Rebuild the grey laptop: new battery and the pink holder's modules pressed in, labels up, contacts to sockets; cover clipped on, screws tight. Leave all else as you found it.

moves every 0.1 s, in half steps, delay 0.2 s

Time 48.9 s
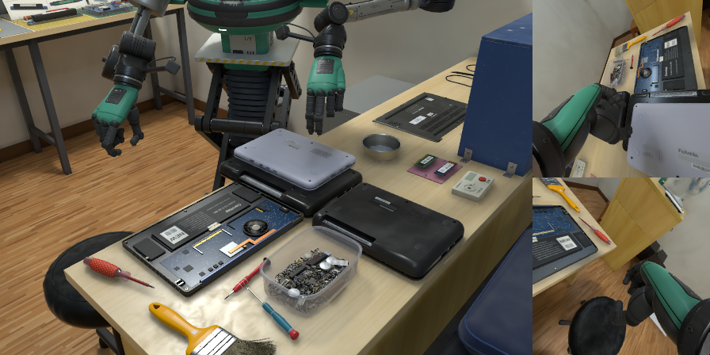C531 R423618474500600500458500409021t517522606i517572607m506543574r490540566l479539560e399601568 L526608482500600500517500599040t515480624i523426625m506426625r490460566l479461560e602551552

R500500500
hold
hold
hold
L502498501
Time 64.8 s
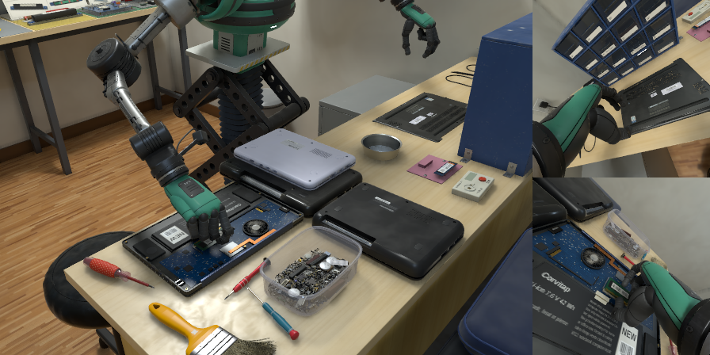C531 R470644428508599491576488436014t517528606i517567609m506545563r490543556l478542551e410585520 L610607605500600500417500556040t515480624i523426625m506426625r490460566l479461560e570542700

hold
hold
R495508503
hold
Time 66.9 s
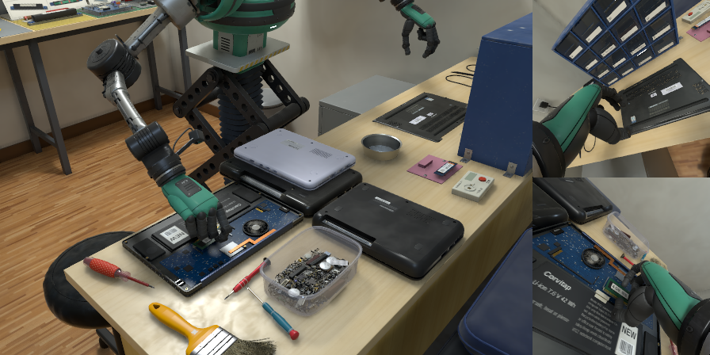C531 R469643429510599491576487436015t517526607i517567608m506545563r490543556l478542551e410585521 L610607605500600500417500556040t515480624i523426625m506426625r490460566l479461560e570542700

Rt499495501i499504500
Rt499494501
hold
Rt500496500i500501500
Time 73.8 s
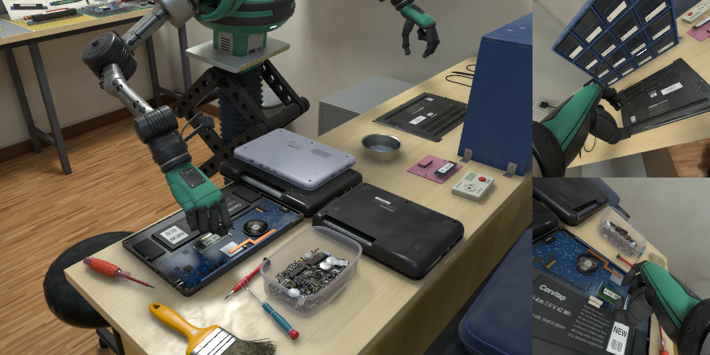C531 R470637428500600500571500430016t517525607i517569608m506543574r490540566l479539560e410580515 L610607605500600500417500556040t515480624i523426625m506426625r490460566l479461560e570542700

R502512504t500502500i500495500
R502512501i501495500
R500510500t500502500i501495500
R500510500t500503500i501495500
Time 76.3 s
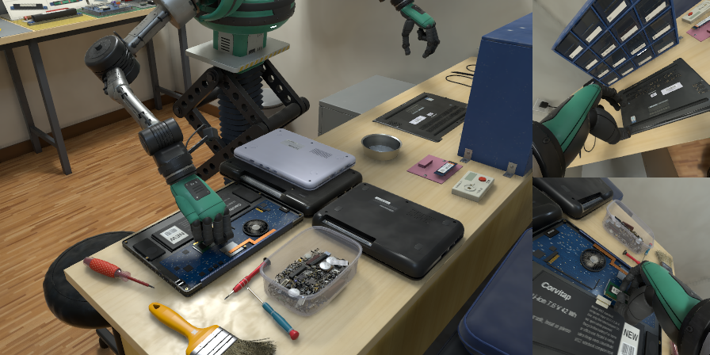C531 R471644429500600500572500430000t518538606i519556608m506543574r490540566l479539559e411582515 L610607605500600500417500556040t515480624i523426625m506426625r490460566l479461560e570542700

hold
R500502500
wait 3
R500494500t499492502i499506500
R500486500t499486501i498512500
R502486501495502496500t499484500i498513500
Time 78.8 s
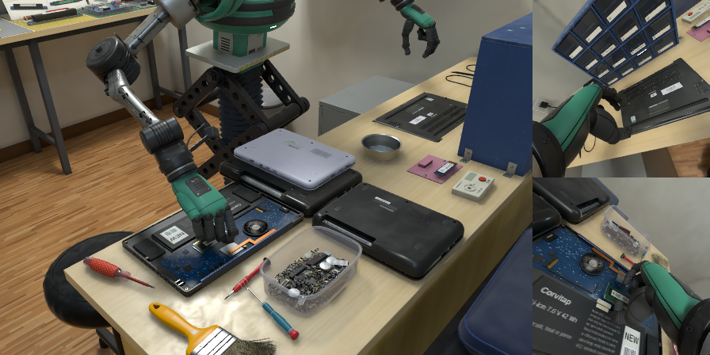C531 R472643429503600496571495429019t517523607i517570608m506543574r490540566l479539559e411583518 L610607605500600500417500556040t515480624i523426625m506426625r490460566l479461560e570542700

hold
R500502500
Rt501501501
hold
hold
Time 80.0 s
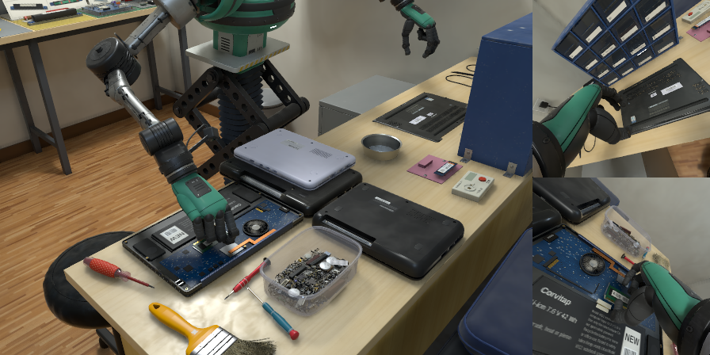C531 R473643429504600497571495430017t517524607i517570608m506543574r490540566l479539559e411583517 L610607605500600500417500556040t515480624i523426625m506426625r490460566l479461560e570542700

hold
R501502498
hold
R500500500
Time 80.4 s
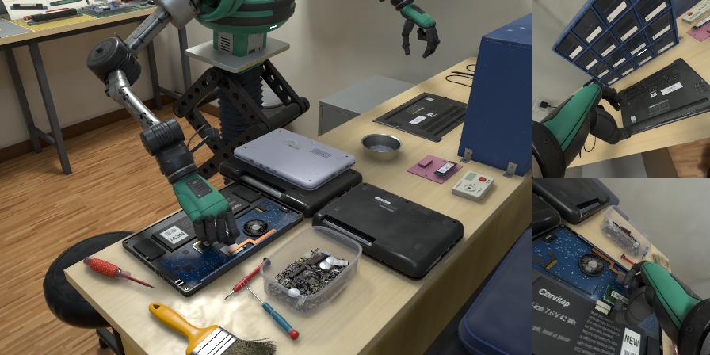C531 R473643428504600496571495430018t517524607i517570608m506543574r490540566l479539559e411583517 L610607605500600500417500556040t515480624i523426625m506426625r490460566l479461560e570542700

hold
Rt499500500
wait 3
R501500498
hold
R503500500
R503502500t501500500
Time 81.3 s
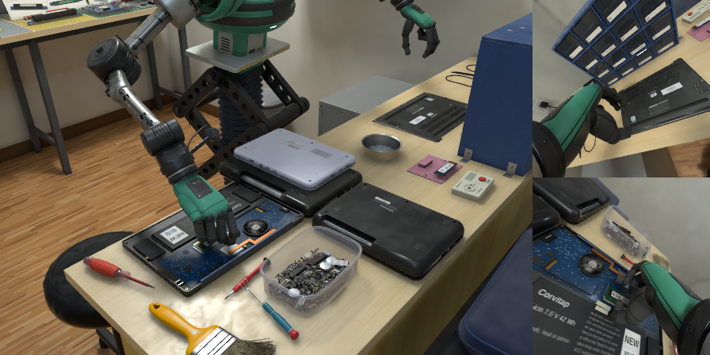C531 R473643428504600496571495430018t516524606i517570608m506543574r490540566l479539559e411583517 L610607605500600500417500556040t515480624i523426625m506426625r490460566l479461560e570542700

hold
R500500500
hold
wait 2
R500490500
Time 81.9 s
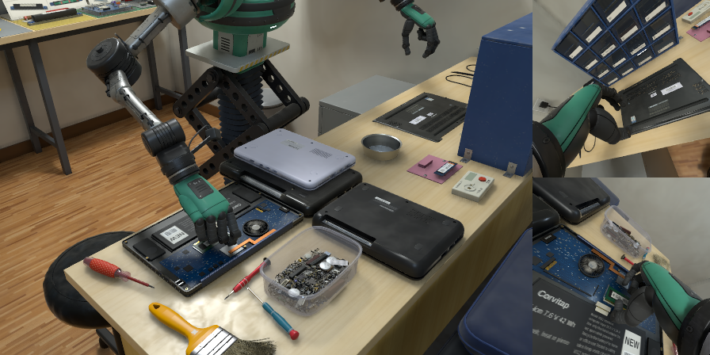C531 R473643428504600496571495430018t517524606i517570608m506543574r490540566l479539559e411583516 L610607605500600500417500556040t515480624i523426625m506426625r490460566l479461560e570542700

R501480498
R503466493495500493500
R505460491490500490500
R503472493
R500488497497500497500
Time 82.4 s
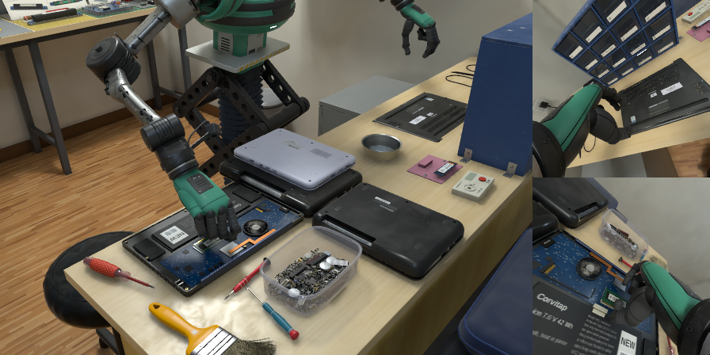C531 R474640427505600495571493430018t517524606i517570608m506543574r490540566l479539559e411583517 L610607605500600500417500556040t515480624i523426625m506426625r490460566l479461560e570542700

R501498498
hold
R501500498498500499500t499497500i499503500
R505500491494500495500t498492501i499508500
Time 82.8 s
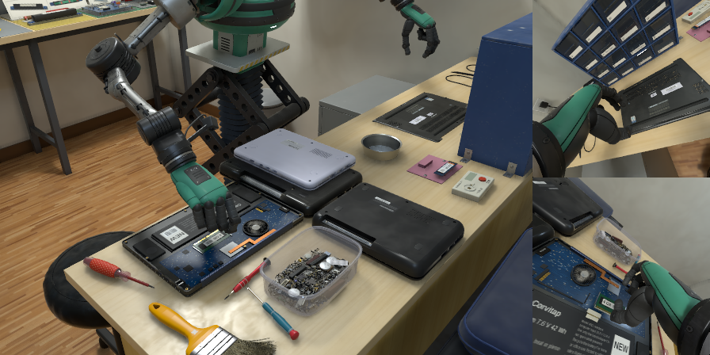C531 R474636426509599492570488430018t517524606i517570608m506543574r490540566l479539559e410583518 L610607605500600500417500556040t515480624i523426625m506426625r490460566l479461560e570542700

R510502485490500490500t498490503i498509502
R509504489493500492500
R504506495
hold
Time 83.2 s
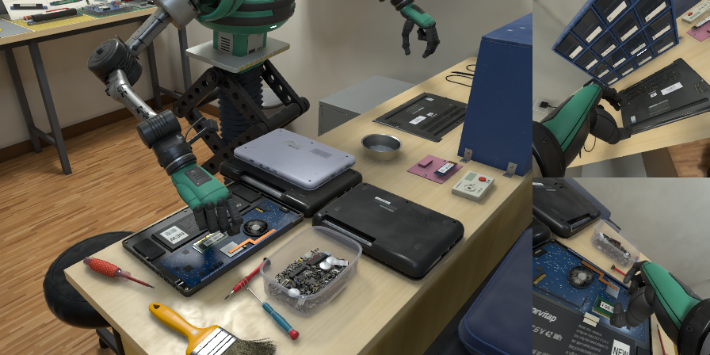C531 R476636424512598488570483431029t516516608i516577609m506543574r490540566l479539559e411585518 L610607605500600500417500556040t515480624i523426625m506426625r490460566l479461560e570542700

hold
hold
R487490513
R474480523
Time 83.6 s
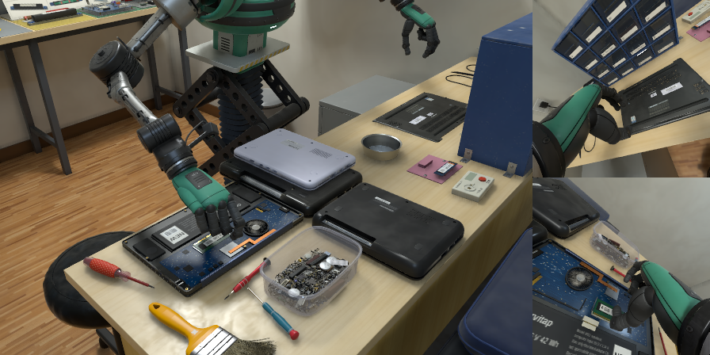C531 R476637424513598487570481431034t515513609i515580610m506543574r490540566l479539559e412586518 L610607605500600500417500556040t515480624i523426625m506426625r490460566l479461560e570542700

R471476526
R476478524
R486488514
hold
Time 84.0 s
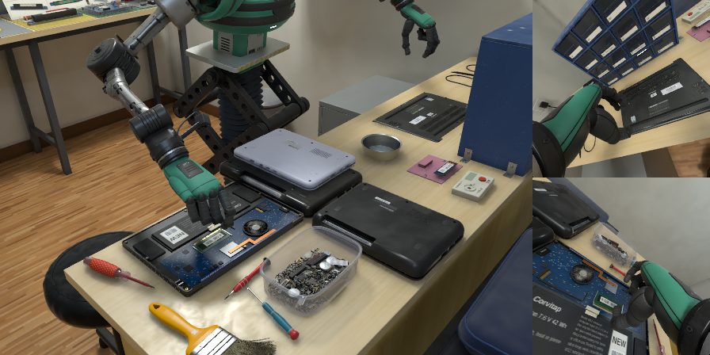C531 R472633428513598487570481431034t515513609i515580610m506543574r490540566l479539559e409585523 L610607605500600500417500556040t515480624i523426625m506426625r490460566l479461560e570542700

R500500500
hold
hold
hold
hold
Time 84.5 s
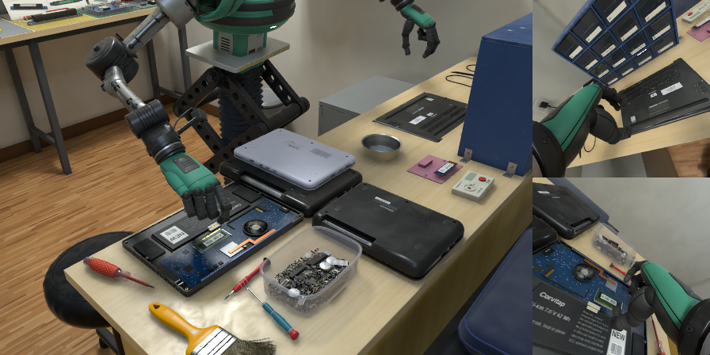C531 R470632429513598487570481431034t515513609i515580610m506543574r490540566l479539559e407585525 L610607605500600500417500556040t515480624i523426625m506426625r490460566l479461560e570542700

R500502500
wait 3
Rt504502501i500504502m500500501
Rt527515504i500519505m499499515r500499505l500500501
Rt547537497i503538503m498529545r498509535l500500514
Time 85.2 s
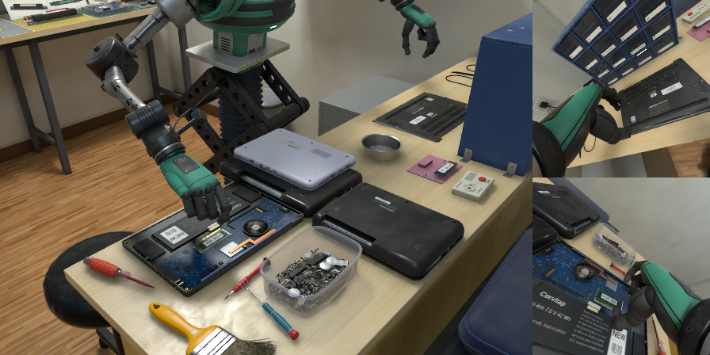C531 R470632429513598487570481431034t515513609i515580610m506543574r490540566l479539559e408585525 L610607605500600500417500556040t515480624i523426625m506426625r490460566l479461560e570542700

Rt548556481i509551489m498582543r493552553l492521540
Rt524564467i509538485m499601511r492596528l483564536
Rt497555465i508519488m500572484r495586498l478578509
Rt486533478i504508493r500546482l489558485
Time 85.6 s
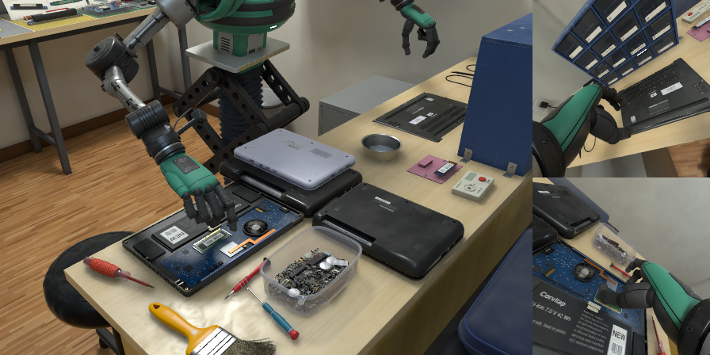C531 R470632429513598487570481431036t564547607i519621613m504576623r488552606l479541580e408585525 L610607605500600500417500556040t515480624i523426625m506426625r490460566l479461560e570542700

Rt492512492i501500500m500505495r501512491l498522485
Rt495495506i494478518m500478513r501495504l501504496
Rt492479513i491446529m500431515r502456516l502484510
Rt481465513i492421521m501406481r505414497l510442512
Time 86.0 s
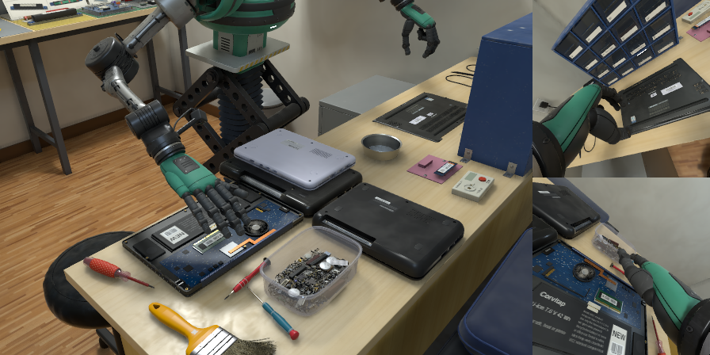C531 R470632429513598487570481431028t562601573i526641600m504647608r483638604l459620589e408585525 L610607605500600500417500556040t515480624i523426625m506426625r490460566l479461560e570542700

Rt470458502i497437507m502428454r506417459l517424483
Rt473466495m501470457r505454447l514444463
Rt481479494m501494480l510480465
Rt492491498i500497499m501499494
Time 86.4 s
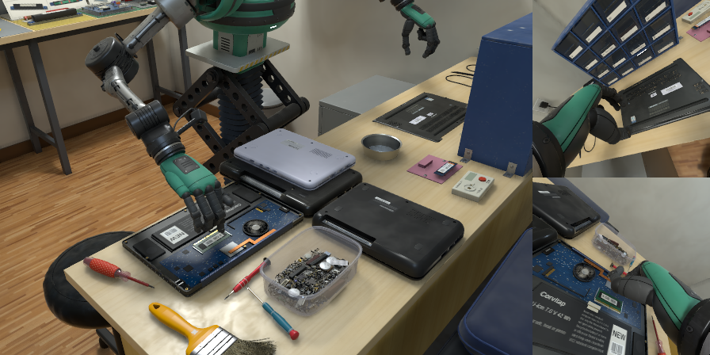C531 R470632429513598487570481431000t542567588i516564628m505549596r488551600l468558597e408585525 L610607605500600500417500556040t515480624i523426625m506426625r490460566l479461560e570542700

Rt495496498i500498499m501500497l501499494
R500506500t497497498i500495499l500500496
R500520500t498498498i500498500m500500499
R500530500i500497499l500501499
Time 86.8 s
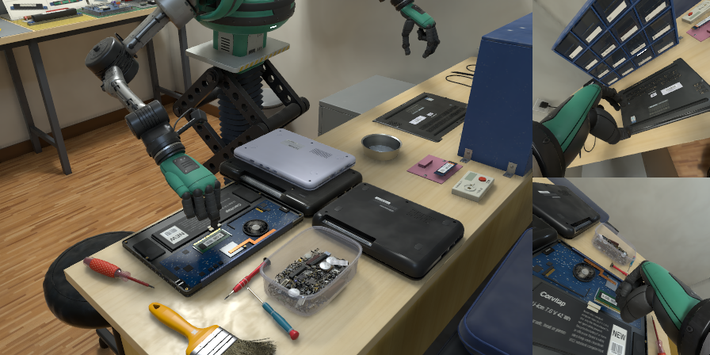C531 R470632429513598487570481431000t523546582i517553626m506544575r490540566l478538562e408585525 L610607605500600500417500556040t515480624i523426625m506426625r490460566l479461560e570542700

R500534500i500497499
R500526500
R500512500i500502501
Ri500502501
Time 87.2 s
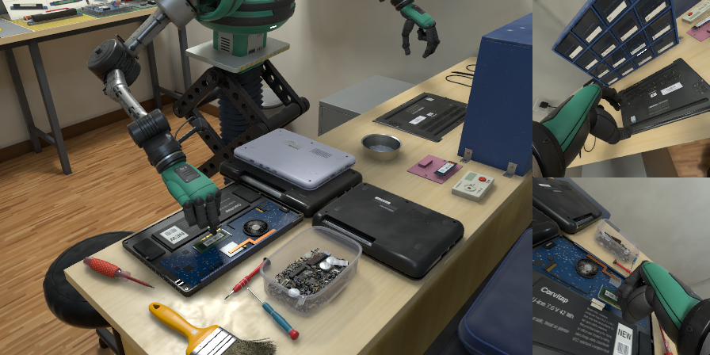C531 R470638429513598487570481431000t521544580i517547624m506544574r490540566l478539560e409586525 L610607605500600500417500556040t515480624i523426625m506426625r490460566l479461560e570542700

hold
hold
R500500503
R500502510
R500502510
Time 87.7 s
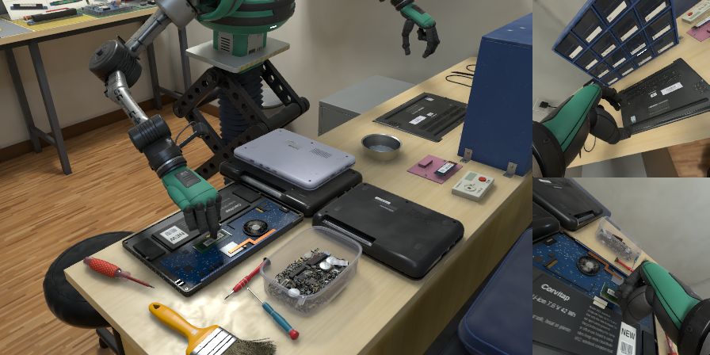C531 R470640429513598487570481431000t521544580i518547624m506544574r490540566l478539560e409587525 L610607605500600500417500556040t515480624i523426625m506426625r490460566l479461560e570542700

R499504504
R499504502
R499506502
R500506500500500500500
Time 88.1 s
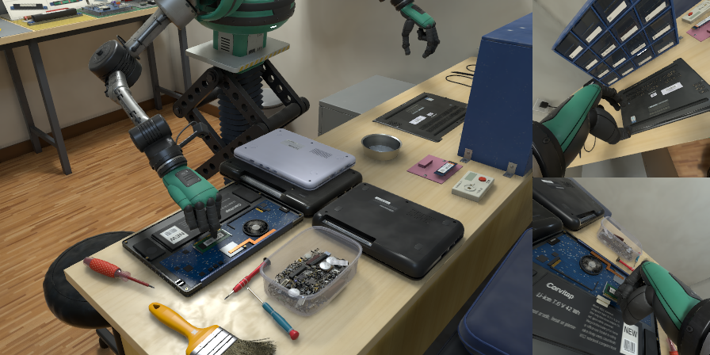C531 R470640430514598487570481431000t521544580i518547624m506544574r490540566l478539560e409587526 L610607605500600500417500556040t515480624i523426625m506426625r490460566l479461560e570542700

hold
Ri499501500
R499506502
hold
R499502502i499503501
R500500500
hold
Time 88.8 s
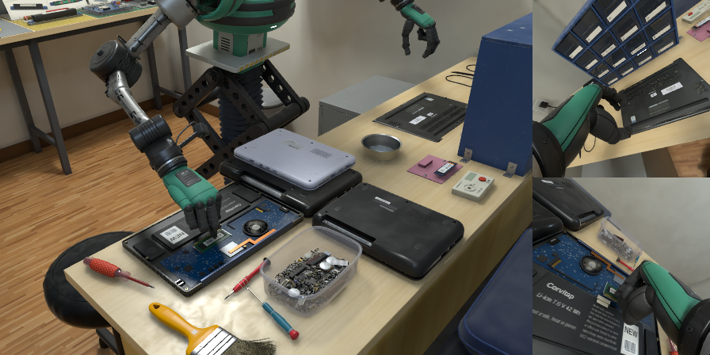C531 R470640431514598486570481431000t521544580i517547624m506544574r490540566l478539560e409587526 L610607605500600500417500556040t515480624i523426625m506426625r490460566l479461560e570542700

R501500498
hold
R501502498
hold
hold
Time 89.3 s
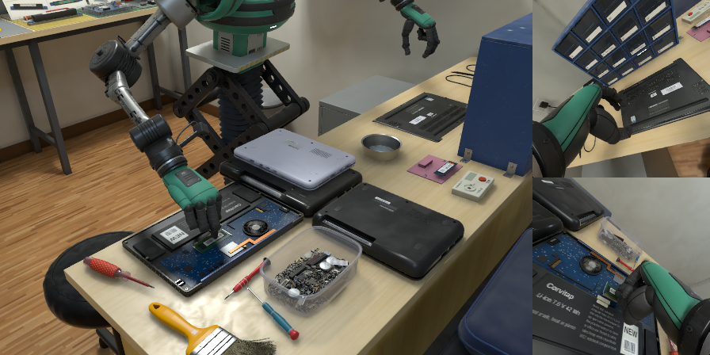C531 R470640430514598487570481431000t521544580i517549625m506544574r490540566l478539560e409587526 L610607605500600500417500556040t515480624i523426625m506426625r490460566l479461560e570542700

Ri499500500
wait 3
R501502498
Ri500499500
R503502500
R503502500
hold
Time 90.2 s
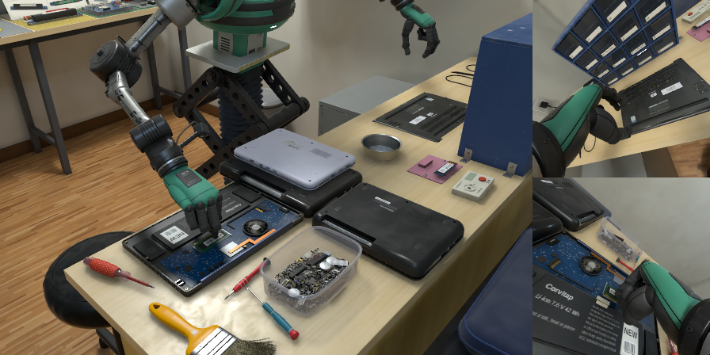C531 R471640430514598487570481431000t521544580i517548625m506544574r490540566l478539560e409587526 L610607605500600500417500556040t515480624i523426625m506426625r490460566l479461560e570542700

R501502498
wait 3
R500504500
R499508502
R497512500
R497514500
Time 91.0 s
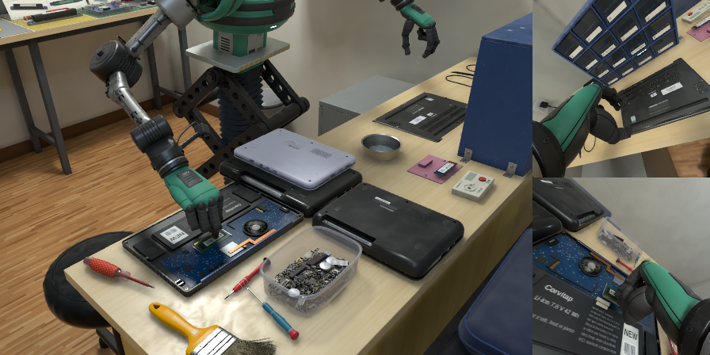C531 R471640430514598486570481431000t521544580i517547624m506544574r490540566l478539560e409587526 L610607605500600500417500556040t515480624i523426625m506426625r490460566l479461560e570542700

hold
R497516500i499502501
hold
R497518500i499503501
hold
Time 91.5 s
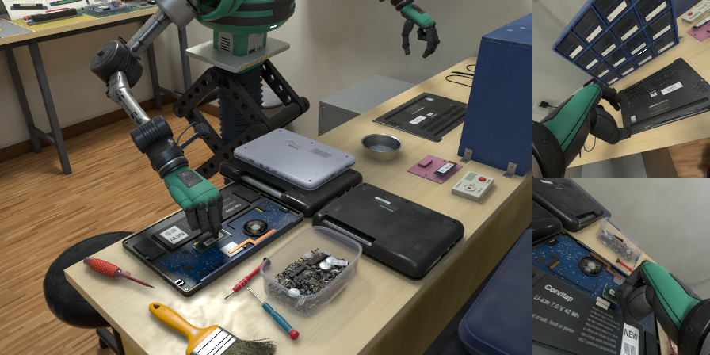C531 R471640430514598486570480431000t521544580i517546624m506544574r490540566l478539560e409588526 L610607605500600500417500556040t515480624i523426625m506426625r490460566l479461560e570542700

Ri499504501
R496518502
Ri499505501
R497518500
Ri499504501
hold
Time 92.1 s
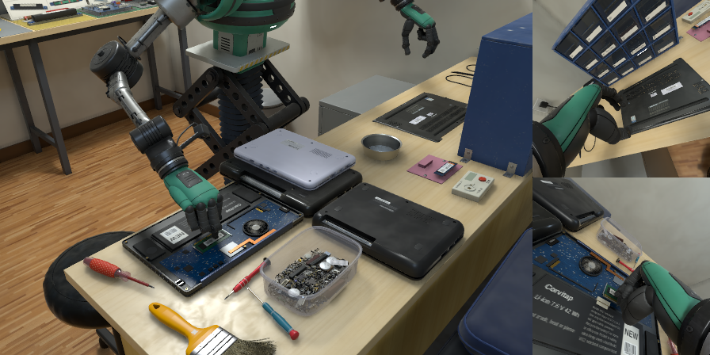C531 R471640430514598486570480431000t521544580i518546624m506544574r490540566l478539560e409588526 L610607605500600500417500556040t515480624i523426625m506426625r490460566l479461560e570542700

hold
R497494500503500503500
R494472498505500504500
R488456483510500510500i499504501
R481458472518500519500i500501501
R480466468519500521500
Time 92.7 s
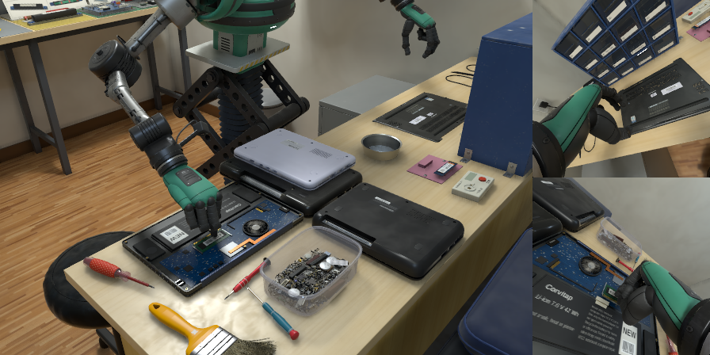C531 R470638430513598488570482431000t521544580i517547624m506544574r490540566l478539560e409587525 L610607605500600500417500556040t515480624i523426625m506426625r490460566l479461560e570542700

R483478473516500515500
R490488484508500509500
hold
hold
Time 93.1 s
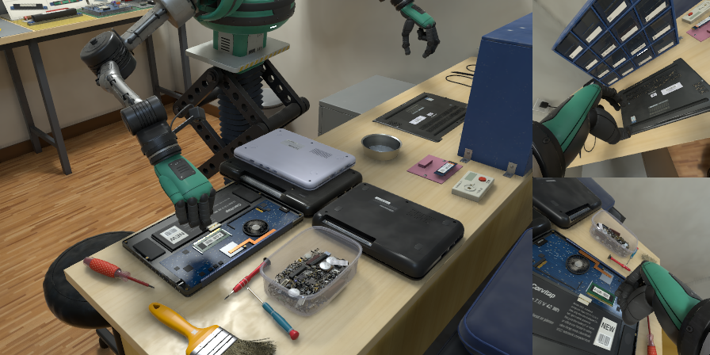C531 R466631425501600500571499430000t521544580i517548624m506544574r490540566l478539560e409579515 L610607605500600500417500556040t515480624i523426625m506426625r490460566l479461560e570542700

hold
R510514513
R520528524
R521532525
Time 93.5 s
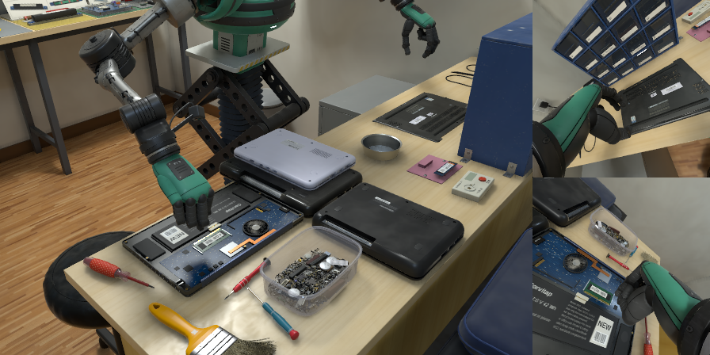C531 R466631424499600501571501430000t521544580i517548624m506544574r490540566l478539560e410578513 L610607605500600500417500556040t515480624i523426625m506426625r490460566l479461560e570542700

R515530520
R508526512
R503522505
R500514500
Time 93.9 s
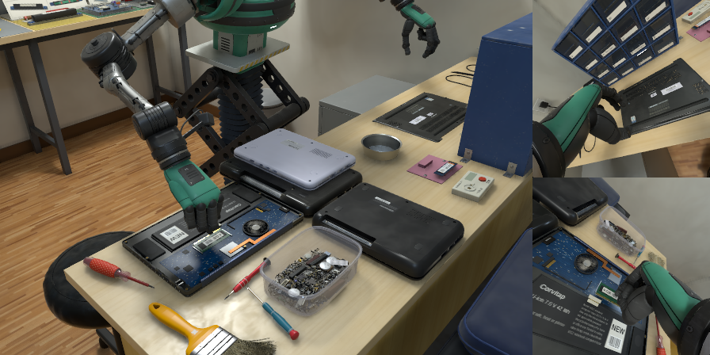C531 R469637428499600501571501430000t521544580i517548624m506544574r490540566l478539560e409580516 L610607605500600500417500556040t515480624i523426625m506426625r490460566l479461560e570542700

hold
Ri500499500
Ri500499500
hold
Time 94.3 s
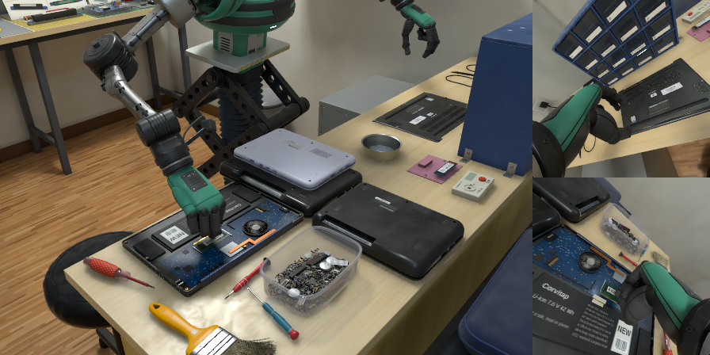C531 R470640429499600500571501430000t521544580i518547624m506544574r490540566l478539560e410581516 L610607605500600500417500556040t515480624i523426625m506426625r490460566l479461560e570542700

Ri500501500
Ri499501500
Ri499502501
hold
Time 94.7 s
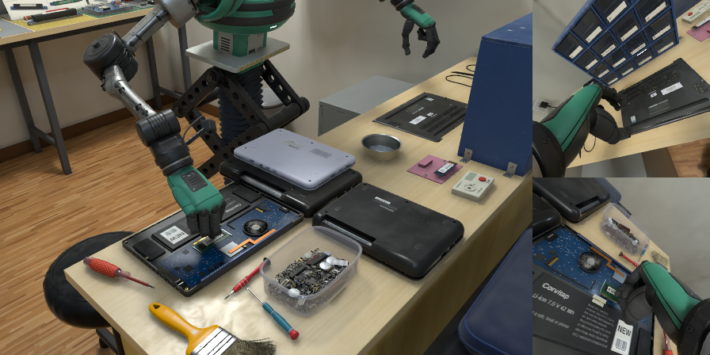C531 R470640429499600501571501430000t521544580i518546624m506544574r490540566l478539560e410581516 L610607605500600500417500556040t515480624i523426625m506426625r490460566l479461560e570542700

Ri499503501
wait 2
R501502498
hold
R503500497i499502501
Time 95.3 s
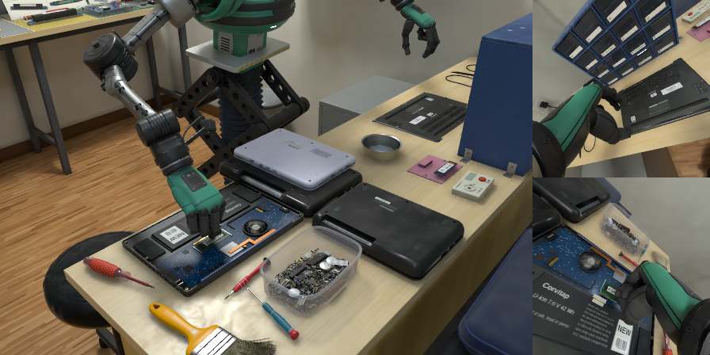C531 R470640429499600501571501430000t521544580i517548625m506544574r490540566l478539560e410581516 L610607605500600500417500556040t515480624i523426625m506426625r490460566l479461560e570542700

R504500495
R505502497
hold
R501500498
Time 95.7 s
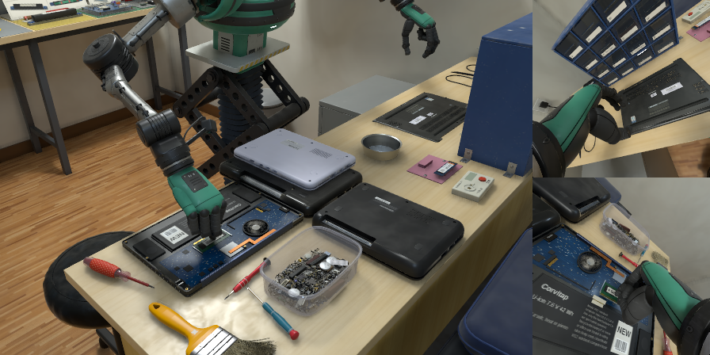C531 R470640429499600501571501430000t521544580i517548624m506544574r490540566l478539560e410581515 L610607605500600500417500556040t515480624i523426625m506426625r490460566l479461560e570542700

hold
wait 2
R499494502497500497500i499503501
R497490503493500492500
R495492503487500484500i500501500
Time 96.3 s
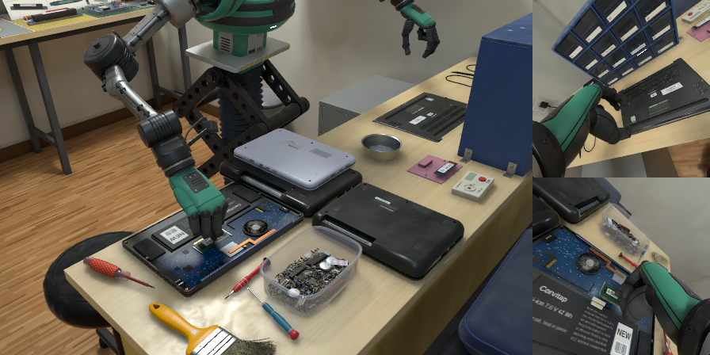C531 R471640428499600501571501430000t521544580i517547624m506544574r490540566l478539560e411581515 L610607605500600500417500556040t515480624i523426625m506426625r490460566l479461560e570542700

R495496503481500479500i500499500
R493500505478500477500i500499500
R493500505478500477500i500499500
R492500507478500477500
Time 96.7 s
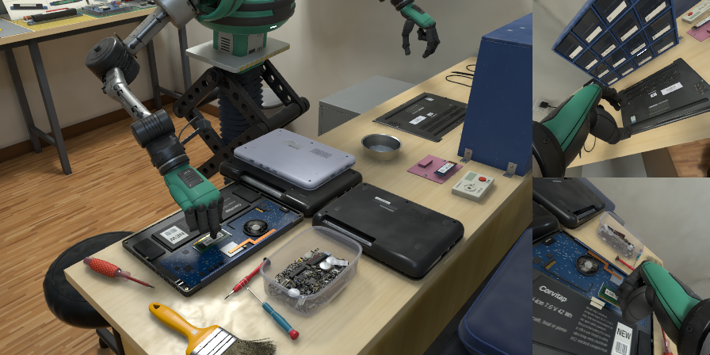C531 R470638428509599492571488430000t521544580i517549625m506544574r490540566l478539560e409585521 L610607605500600500417500556040t515480624i523426625m506426625r490460566l479461560e570542700

R493500505478500477500
R493502505478500477500
R495504503481500479500
R496506502486500486500
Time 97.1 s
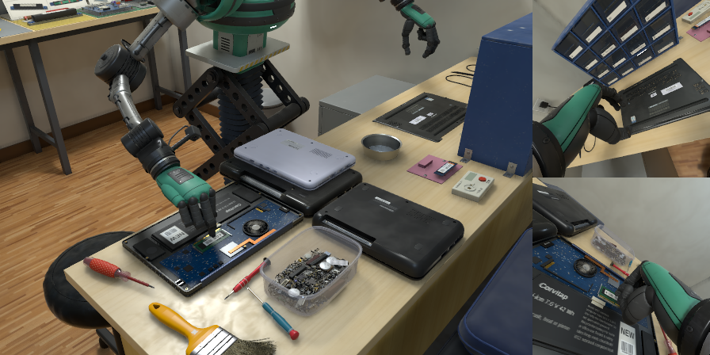C531 R469638429525594476567465434000t521544580i517548625m506544574r490540566l478539560e410592532 L610607605500600500417500556040t515480624i523426625m506426625r490460566l479461560e570542700

R499508502491500492500
R500508500
hold
R500500500
